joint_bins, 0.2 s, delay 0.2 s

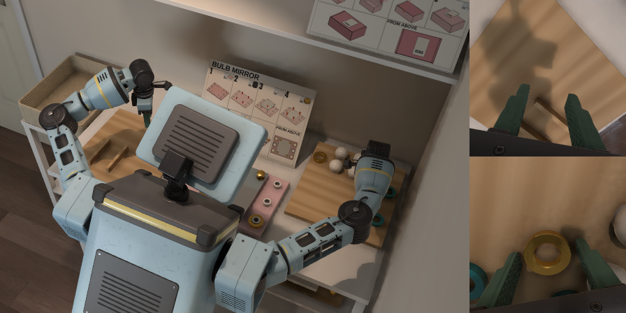R joints 129 43 -98 50 -85 88 69, 656 -448 35, 0 -1 -100, 88 47 -1, 64. L joints 136 56 -81 97 99 -107 -18, 524 337 173, 1 0 -100, -87 -49 -1, 43. Torso joints 285. Base. Camera -596 -493 1470, 62 27 -74, 42 -91 2

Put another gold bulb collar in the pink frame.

128 128 128 128 128 128 128 91 128 128 128 128 128 128 128 99 128 128 128 128
